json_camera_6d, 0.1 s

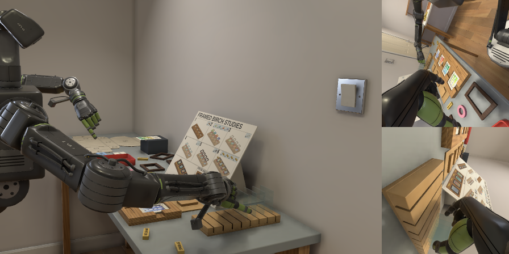R 143 232 1137, 76 45 47, -45 -16 88, 41, tips 15 8 125, 15 84 126, 6 44 69, -10 41 61, -22 40 55. L -396 26 1561, 38 87 31, -35 -17 92, 64, tips 15 7 124, 15 -100 125, 6 -44 75, -10 -40 66, -22 -39 59. Base. Camera 461, 3 -99 -16
{"right": {"position": [0.143, 0.232, 1.137], "rotation": [-0.468, 0.880, -0.080, -0.452, -0.161, 0.877], "gripper": 0.041, "thumb": [0.015, 0.008, 0.125], "index": [0.015, 0.084, 0.126], "middle": [0.006, 0.044, 0.069], "ring": [-0.010, 0.041, 0.061], "little": [-0.022, 0.040, 0.055]}, "left": {"position": [-0.396, 0.026, 1.561], "rotation": [-0.855, 0.459, -0.243, -0.353, -0.171, 0.920], "gripper": 0.064, "thumb": [0.015, 0.007, 0.124], "index": [0.015, -0.100, 0.125], "middle": [0.006, -0.044, 0.075], "ring": [-0.010, -0.040, 0.066], "little": [-0.022, -0.039, 0.059]}, "base": [0.000, 0.000, 0.000]}

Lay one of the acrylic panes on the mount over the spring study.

{"right": {"position": [0.143, 0.221, 1.135], "rotation": [-0.468, 0.880, -0.079, -0.452, -0.161, 0.877], "gripper": 0.026, "thumb": [0.015, 0.011, 0.125], "index": [0.015, 0.080, 0.126], "middle": [0.006, 0.044, 0.069], "ring": [-0.010, 0.041, 0.062], "little": [-0.021, 0.040, 0.056]}, "left": {"position": [-0.396, 0.027, 1.561], "rotation": [-0.855, 0.459, -0.243, -0.353, -0.170, 0.920], "gripper": 0.063, "thumb": [0.015, 0.007, 0.124], "index": [0.015, -0.100, 0.125], "middle": [0.006, -0.044, 0.075], "ring": [-0.010, -0.040, 0.067], "little": [-0.021, -0.039, 0.059]}, "base": [0.000, 0.000, 0.000]}
